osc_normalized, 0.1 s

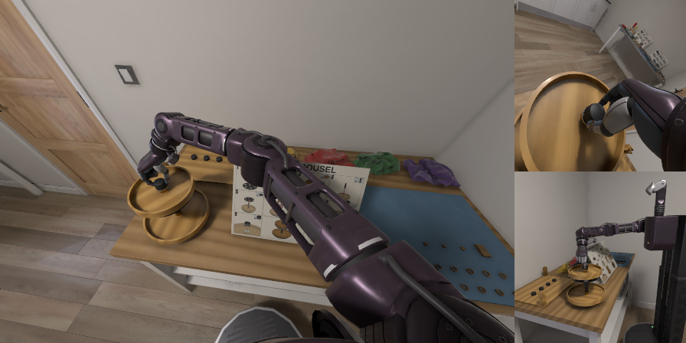R 551 175 221, 0 0 -100, 0 100 0, 17, tips 14 19 105, 13 60 106, 5 37 59, -8 35 52, -18 34 47. Base. Head -16 46. Camera 130 -23 630, 67 -19 -72, -28 -96 0

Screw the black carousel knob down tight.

[0.000, 0.000, 0.000, 0.000, 0.000, 0.000, 0.42, 0.000, -0.007, 0.000, -0.001, 0.010, 0.001, 0.000, 0.000, 0.000, 0.000, 0.000, 0.000, 0.000, 0.000, 0.000, 0.000, 0.000, 0.000, 0.000, 0.000]
